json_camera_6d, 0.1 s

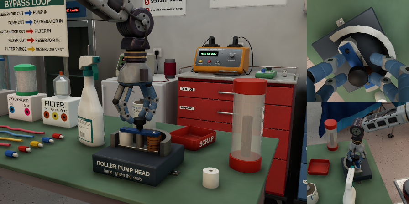R -48 39 844, 0 98 20, 82 -11 56, 39, tips 18 -27 147, 18 27 147, -18 27 147, -18 -27 146. Base. Camera 352, 0 -98 -20
{"arm": {"position": [-0.048, 0.039, 0.844], "rotation": [-0.567, -0.159, 0.808, 0.824, -0.113, 0.555], "gripper": 0.039, "thumb": [0.018, -0.027, 0.147], "index": [0.018, 0.027, 0.147], "middle": [-0.018, 0.027, 0.147], "ring": [-0.018, -0.027, 0.146]}, "base": [0.000, 0.000, 0.000]}

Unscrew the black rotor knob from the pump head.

{"arm": {"position": [-0.039, 0.038, 0.847], "rotation": [-0.044, -0.201, 0.979, 0.999, -0.018, 0.041], "gripper": 0.039, "thumb": [0.018, -0.028, 0.147], "index": [0.018, 0.028, 0.147], "middle": [-0.018, 0.027, 0.147], "ring": [-0.018, -0.027, 0.146]}, "base": [0.000, 0.000, 0.000]}
